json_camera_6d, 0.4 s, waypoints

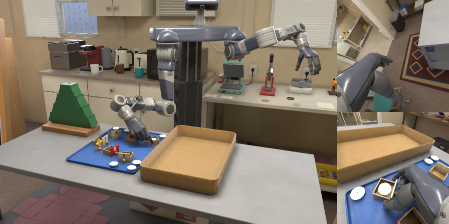R -97 134 1485, 49 74 45, 38 29 -88, 40, tips 15 9 125, 15 84 125, 6 44 74, -10 40 66, -22 39 60. L 735 -222 1600, 0 95 32, -32 -30 90, 96, tips 15 12 123, 21 -106 124, 4 -106 125, -13 -107 122, -28 -104 102. Base. Camera 629, 0 -95 -32
{"right": {"position": [-0.097, 0.134, 1.485], "rotation": [0.785, -0.603, 0.139, 0.375, 0.286, -0.882], "gripper": 0.040, "thumb": [0.015, 0.009, 0.125], "index": [0.015, 0.084, 0.125], "middle": [0.006, 0.044, 0.074], "ring": [-0.010, 0.040, 0.066], "little": [-0.022, 0.039, 0.060]}, "left": {"position": [0.735, -0.222, 1.600], "rotation": [-0.946, 0.101, -0.307, -0.323, -0.300, 0.897], "gripper": 0.096, "thumb": [0.015, 0.012, 0.123], "index": [0.021, -0.106, 0.124], "middle": [0.004, -0.106, 0.125], "ring": [-0.013, -0.107, 0.122], "little": [-0.028, -0.104, 0.102]}, "base": [0.000, 0.000, 0.000]}

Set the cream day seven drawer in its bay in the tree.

{"right": {"position": [-0.101, 0.139, 1.486], "rotation": [0.772, -0.623, 0.122, 0.375, 0.292, -0.880], "gripper": 0.040, "thumb": [0.015, 0.009, 0.125], "index": [0.015, 0.084, 0.125], "middle": [0.006, 0.044, 0.074], "ring": [-0.010, 0.040, 0.065], "little": [-0.021, 0.039, 0.060]}, "left": {"position": [0.735, -0.222, 1.600], "rotation": [-0.946, 0.102, -0.307, -0.323, -0.300, 0.898], "gripper": 0.096, "thumb": [0.015, 0.012, 0.123], "index": [0.021, -0.106, 0.124], "middle": [0.004, -0.106, 0.125], "ring": [-0.013, -0.107, 0.122], "little": [-0.028, -0.104, 0.102]}, "base": [0.000, 0.000, 0.000]}
